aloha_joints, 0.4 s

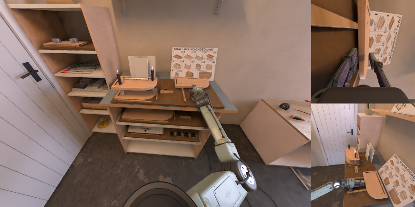R joints 65 64 -73 87 33 -28 -61, 986 -226 50, 98 1 -18, 18 1 98, 32. Torso joints 600. Base. Head 5 40. Camera 241 7 489, 76 7 -64, 9 -100 0
[1.138, 1.120, -1.267, 1.517, 0.568, -0.487, -1.065, 0.27, 0.600, 0.000, 0.000, 0.000, 0.088, 0.696]

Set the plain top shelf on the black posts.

[1.083, 1.144, -1.258, 1.435, 0.579, -0.457, -1.068, 0.27, 0.600, 0.000, 0.000, 0.000, 0.087, 0.696]
